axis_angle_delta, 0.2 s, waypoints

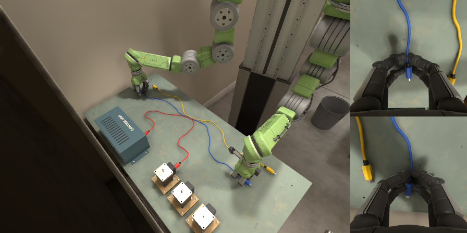R 300 -587 16, 0 0 -100, 100 -8 0, 0, tips 19 -2 147, 18 11 147, -18 13 146, -18 -12 145. L 455 145 16, 0 0 -100, -97 25 0, 1, tips 19 4 148, 18 -12 148, -18 -15 147, -18 16 147. Base. Camera 844 163 814, -48 -44 -76, -60 79 -8

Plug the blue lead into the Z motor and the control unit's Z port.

right position: 0.0 0.0 0.0; thumb: 0.0 3.6 -2.8; index: 0.0 -4.8 -4.0; middle: 0.0 -4.8 -3.7; ring: 0.0 4.5 -3.4
left position: 0.0 0.0 0.0; gripper: 0.0; thumb: 0.0 -0.4 -0.1; index: 0.0 0.6 -0.2; middle: 0.0 0.0 0.0; ring: 0.0 0.0 0.0
